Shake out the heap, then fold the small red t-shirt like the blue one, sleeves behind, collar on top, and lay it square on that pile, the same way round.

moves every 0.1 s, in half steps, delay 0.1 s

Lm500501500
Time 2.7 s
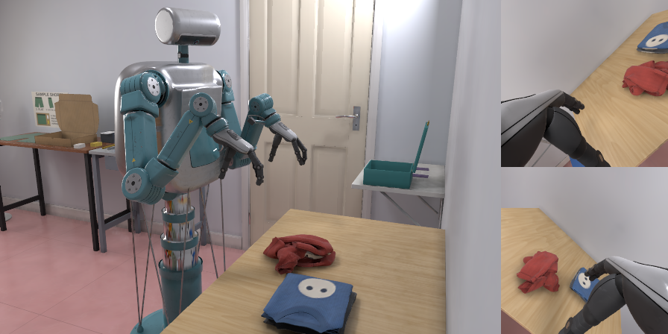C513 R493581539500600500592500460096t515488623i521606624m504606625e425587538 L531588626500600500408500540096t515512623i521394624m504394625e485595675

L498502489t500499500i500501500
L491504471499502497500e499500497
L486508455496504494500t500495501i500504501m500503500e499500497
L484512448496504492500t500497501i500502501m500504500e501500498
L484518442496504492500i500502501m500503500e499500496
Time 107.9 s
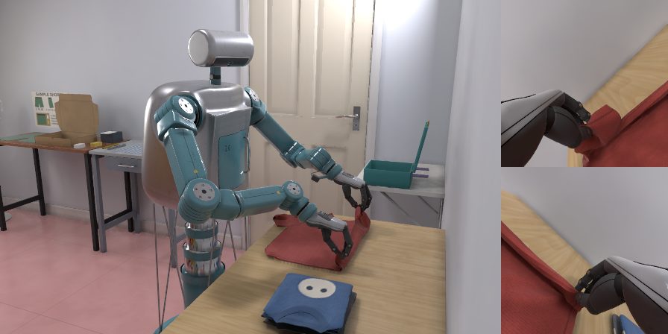C513 R563637536527596488587470461000t516543622i525554625m505554624e466591513 L591626605528595488413530538000t513457622i525447624m505442625e541597693

R483506507496500488500e479506499 L463514517496500488500
R483506507496500488500 L465518515496500488500
R485508507495500490500 L465518515495500490500
R485508506495500490500 L468522514495500490500e475510523
R487510506495500490500 L472524514496500488500
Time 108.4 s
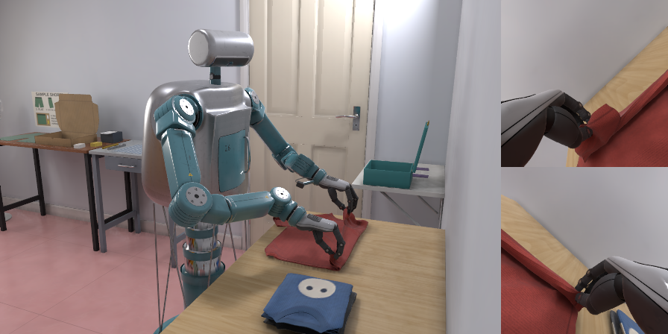C513 R560638538537592484584460463000t516543622i525554625m505554624e460593514 L582630609537592484416540536000t513457622i525447624m505442625e533601699

R488510504495500490500 L477524511495500490500
R490510505495500490500 L478524509497500490500
R490512503495500490500 L482524509497500490500
R492512504495500490500 L485526507495500490500
R494510504497500490500 L487526506495500490500
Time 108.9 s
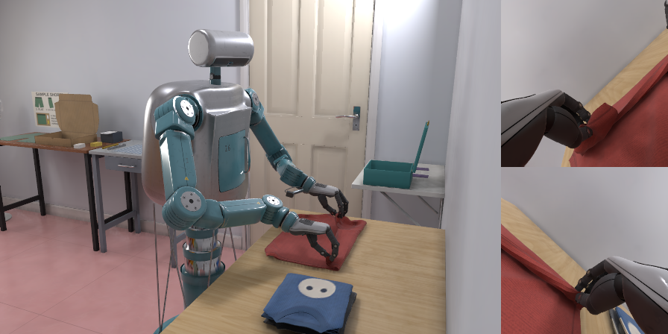C513 R557641539545587480579450465000t516543622i525554625m505554624e456596516 L577636611545587480420549535000t513457622i525447624m505442625e526604703

R495510502497500490500 L488524504496500492500
R495510502496500492500 L490522503496500492500
R495510502496500492500 L492520504496500492500
L495516502
hold
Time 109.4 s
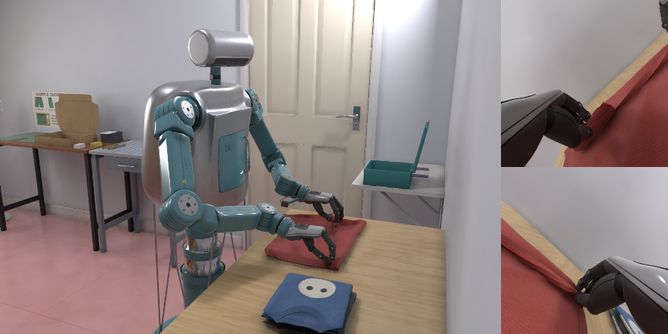C513 R556643539552583477575444467000t516543622i525554625m505554624e454598518 L574642612552583477424556533000t513457622i525447624m505442625e522605704

hold
hold
hold
R503498499502500505500t502521490i495484493m500494497 L502498501502500505500t505479491i495514494
R503496499505500510500t501512495i495490496m500498499 L502496501505500510500t504488495i496508496m500506497
R501496498504500512500t500499500i497499499m500502500 L503494499506500513500t503501501i497500500m500501500
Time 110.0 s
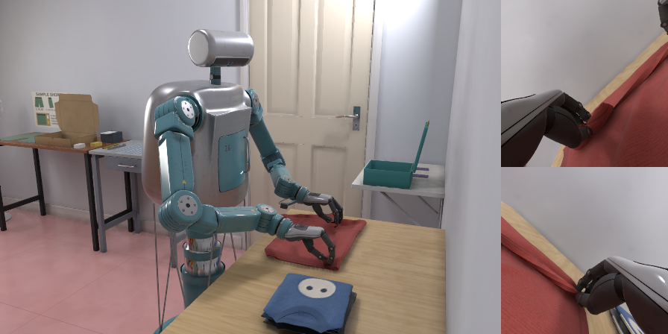C513 R556643539550584478577445466000t515543622i524554625m504554624e455598517 L574642613550584478423554534000t512457622i523446624m504442625e523605704

R501496498504500512500t500491502i498504500m500505501 L501494498506500513500t503509502i499495501m500499500
R501494498506500513500t501489502i499506500m500506501 L500496500506500513500t503511502i499493501m500497500
R501496498506500513500t501490502i499506500 L500496500506500513500t503509502m500498500
R500496500506500515500t500493501i500506501m500505501 L503496499504500512500t501507501i500494500m500496500
R502496501506500515500t500497500 L503496499504500512500t500503500i500498500
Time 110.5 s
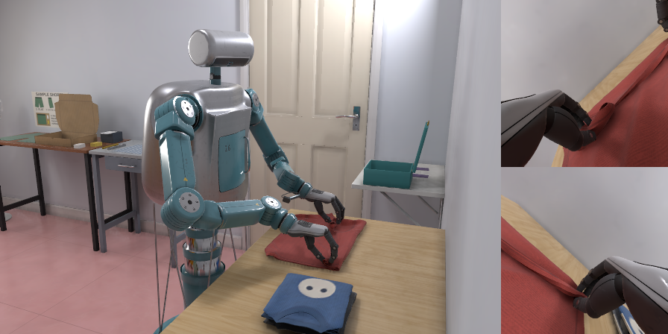C513 R556642539540590482582456464014t515532624i521561625m504561625e457595515 L574641613540590483417543536014t516468625i521439625m504439626e526604703

R503496499506500513500t500497500i500503500m500504500 L500496500506500513500t499503500i500497500m500496500
R503498499506500513500m500502500 L500496500506500513500t499501500i500499500m500498500
R500498500506500513500t500497500i500503500m500503500 L500498500506500513500t500503500i500497500m500497500e520492492
R500498500506500513500e516486491 L500500500506500513500t500502500
R498498499506500515500t500498500i500502500m500502500 L500500500507500515500t500503500i500497500m500497500
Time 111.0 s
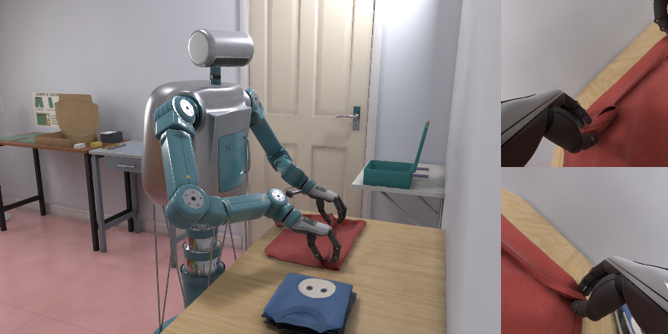C513 R556641539529595487587468462022t515528624i521565625m504566626e461593513 L574640613529595488413532538022t515471625i521435625m504435625e530602701

R496500501507500515500t500498500i500502500m500502500 L496500501507500515500
R492500504507500515500 L493498502506500515500t500502500i500498500m500498500
R492498504507500515500t500498500 L490500505506500515500
R492498506506498513500i500501500 L490498505506500513500
R490500505505498510500 L490498505505500510500
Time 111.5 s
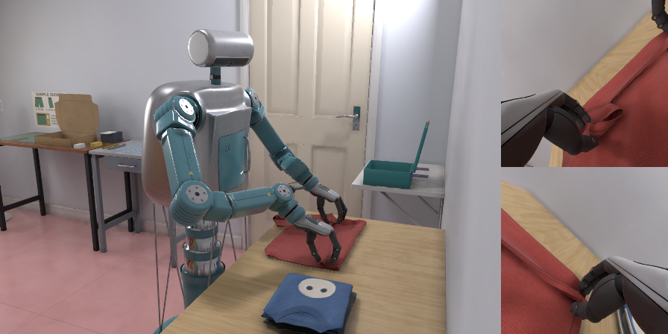C513 R554641540516599493590483460027t515526624i521568625m504568626e463590512 L571641614516598493410518540027t515474625i521432625m504432625e532601700

R485500506502500507500 L485500506504500508500
R483500507502500505500 L482502509502500505500
R480500510501500504500 L480502510502500505500
R480500510501500504500 L480500508
R480500510 L483500507501500503500
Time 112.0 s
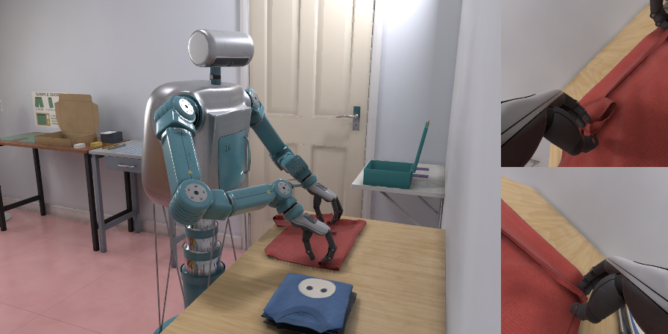C513 R549641542510599495591488461028t515525624i521568625m504568626e462590511 L567640615510599496409511540027t515474625i521432625m504432625e532602701

R480500508503500503500m500501500 L485500507501500503500t500501500
R483498507 L487498506501500503500
R487494506501500503500t500499500i500501500 L490496505i500499500m500499500
R490488505 L492488504
R490480505m500501500 L495482502t500501500i500499500m500499500
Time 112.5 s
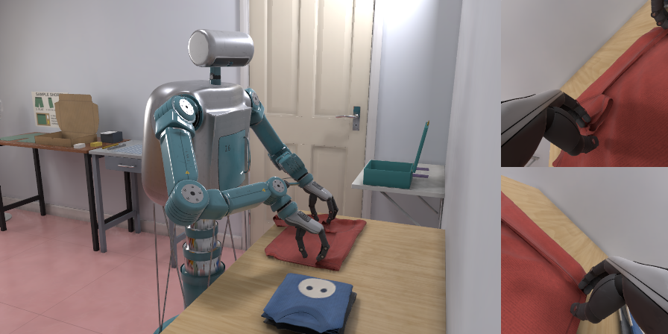C513 R545640544508600497591491460029t515525624i521569625m504569626e460590510 L563640617509600497409510540029t515475625i521431625m504431625e531602702

R490472505 L495474502
R490468503t500499500i500501500e501486490 L495470502t500501500i500499500m500499500
R490464503e504484489 L495464502e516492497
R492460504m500501500e506486489 L496460501t500501500i500499500
R494456504 L497458501
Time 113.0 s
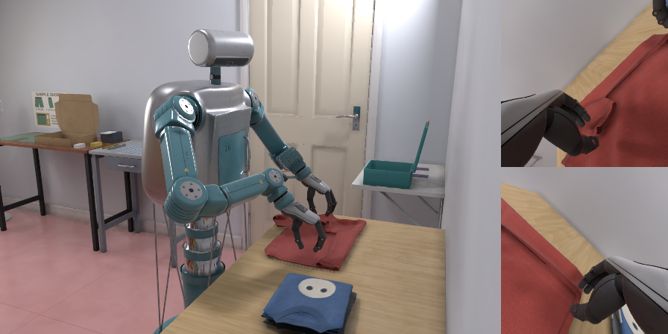C513 R542632545508600497591491460031t515524624i521570625m504570626e460587508 L562632618509600497409510540031t515476624i521430625m504430626e533600702

R495456502 L497458501
R496472501 L500472500
hold
hold
hold
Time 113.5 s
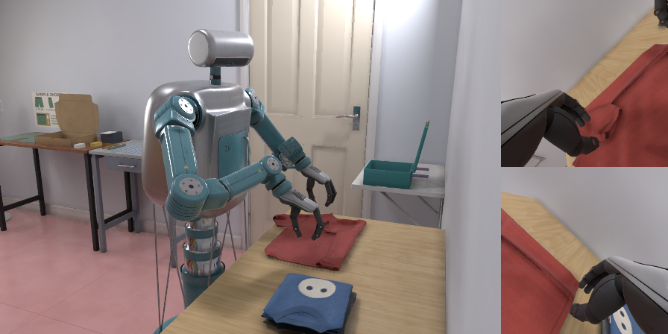C513 R541625546508600497591491460032t515524624i521570625m504571626e461585507 L562625618509600497409510540031t515476624i521430625m504430626e535599700

B496500500
B484500500
B471500500
L495496502500500500500 B467500499
B476500499
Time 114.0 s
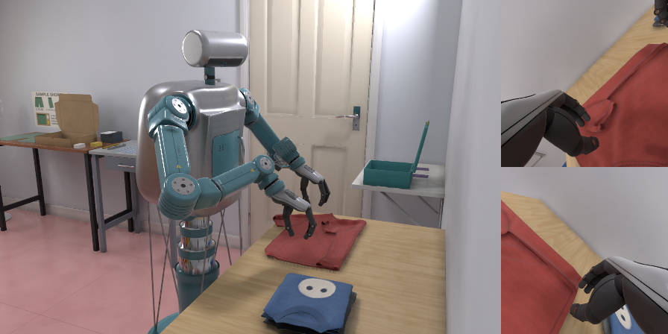C513 R532625550508600496591491460032t515524624i521570625m504571626e452585511 L552625622509600497409509540031t515476624i521430625m504430626e526599704

hold
hold
hold
hold
hold
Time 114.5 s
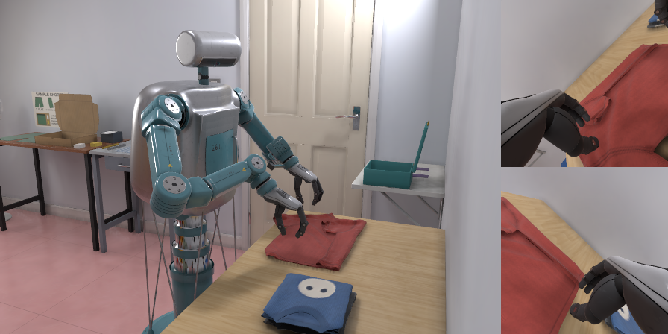C513 R530625550508600497591491460032t515524624i521570625m504571626e449585512 L551625623509600497409509540032t515476624i521430625m504430626e524599705

hold
R494500506 L491500501
R483500513501500503500t501499500 L480500504501500503500m500499500
R476504519 L472504507
R476506521501500503500 L470506507501500504500t501501500i500499500
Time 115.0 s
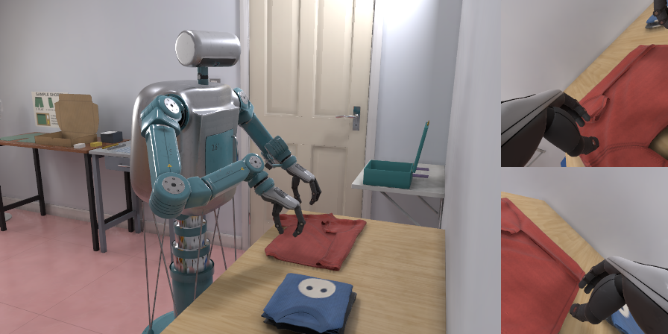C513 R527626553507600497591492460032t515523624i521570625m504571626e449586512 L547625623507600497409508540032t515476624i521430625m504429626e523600705

R475508523501500504500 L468508506502500505500
R473510523502500505500i500501500 L466510507502500505500
R474512521502500505500 L466514507502500505500
R476514521502500505500 L468516508
R478516520 L470518507501500504500
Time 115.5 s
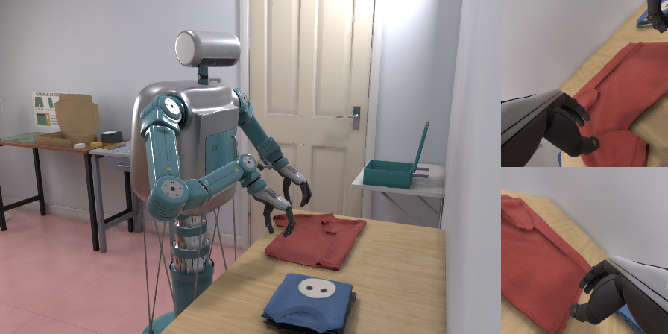C513 R520628558503600499592497460033t515523624i521571625m504571626e447589514 L538628625503600499409504540033t515477625i521429625m504429626e519602706

R479518518501500503500 L473518505502500505500
R482522515501500503500 L475522506
R485526512501500503500 L479526505
R488528511501500503500 L483528507
R489530509e494506504 L484528505499500502500e492500510
